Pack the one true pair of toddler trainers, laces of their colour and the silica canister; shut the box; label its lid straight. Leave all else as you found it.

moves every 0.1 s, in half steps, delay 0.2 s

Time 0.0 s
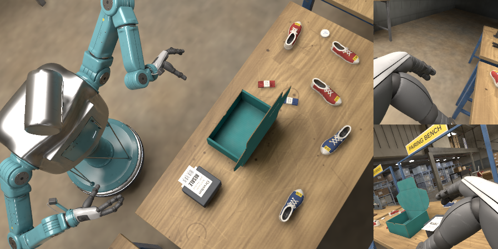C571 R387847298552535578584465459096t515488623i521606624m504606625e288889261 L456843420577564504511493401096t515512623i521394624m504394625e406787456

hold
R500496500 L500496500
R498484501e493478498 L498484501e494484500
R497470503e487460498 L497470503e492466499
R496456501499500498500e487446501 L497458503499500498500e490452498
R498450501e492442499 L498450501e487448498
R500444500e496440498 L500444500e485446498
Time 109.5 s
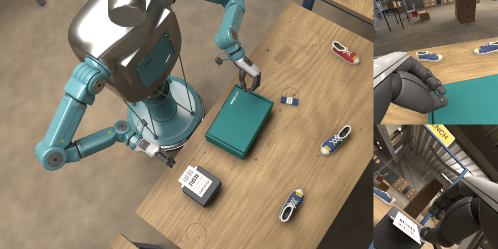C571 R440870330562564455551423462027t515526624i521567625m504567625e340825330 L522862399486582444405505531000t516460625i521447626m504448626e508849504

Lt501486495i499510496m500504497
L503502500498500501500t501491497i500507498m500503499
Lt501497499i500503499m501500500
Lt501498499
Lt500499499i499502499
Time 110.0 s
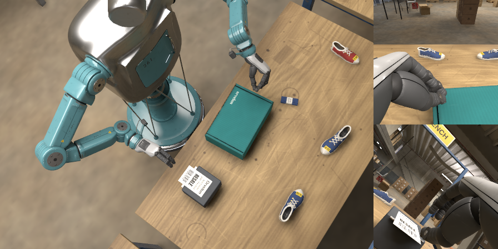C571 R440870330562564455551423461027t515526624i521567625m504567625e340825330 L527863400481576438404500529000t515457624i522448626m504451625e507849507

Lt500497499i499503499
R498500501 L497502500t500496499
hold
Li500503499
hold
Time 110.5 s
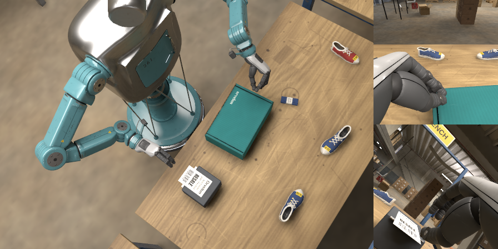C571 R439870331562564455551423461027t515526624i521567625m504567625e340825330 L526863400481577438404500529000t515458624i521448626m505450625e507849507

hold
hold
hold
hold
hold
Lt500497499
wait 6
R509518492497500497500
R519536486495500494500
R527548482493500492500
R530550479495500494500
R530540479496500495500
R530528479496500495500
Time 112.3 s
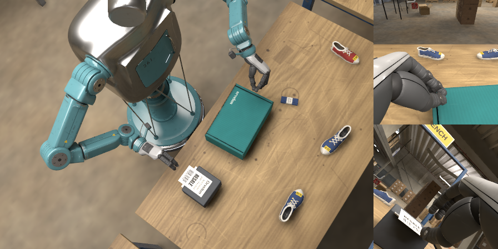C571 R444878328564560452548420464027t515526624i521567625m504567625e344835333 L526863400481577438404500529000t515458624i521448626m505450625e507849507

R527516479
R524508482
R521504484
R519502486
hold
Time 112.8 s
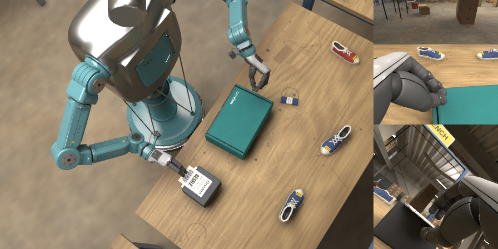C571 R451883322566557451546418466027t515526624i521567625m504567625e348841334 L526863400481577438404500529000t515458624i521448626m505450625e507849507

R503500497
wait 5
Li500502499
hold
hold
Lt500497498i500503499
Rt500503500i500497500m500496500
Rt500504500i500495500m500495500
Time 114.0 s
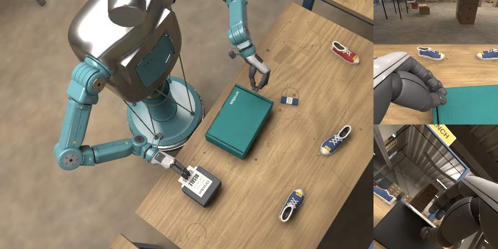C571 R453883321566557451546418466027t515526624i521567625m504567625e349841334 L526863400481577438404500529000t515458624i522448626m505450625e507849507

Rt500504500m500495500
Rt500504500i500495500m500495500
Rt500503500i500495500m500495500 Lt500496499
Rt499503500i500495500m500494500
Rt499504500i500495500m500494500
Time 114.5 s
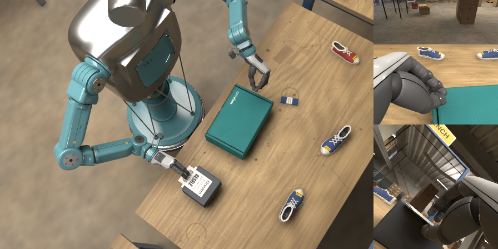C571 R453883321566557451546418466014t516531624i521561625m504560626e349841334 L526863400481577438404500529000t515458624i522449626m505450625e507849507

Ri500495500m500494500
Rt500504500i500495500m500494500
Rt500504500i500494500
Rt500505500m500499499
Rt501502499i500498499m501497498
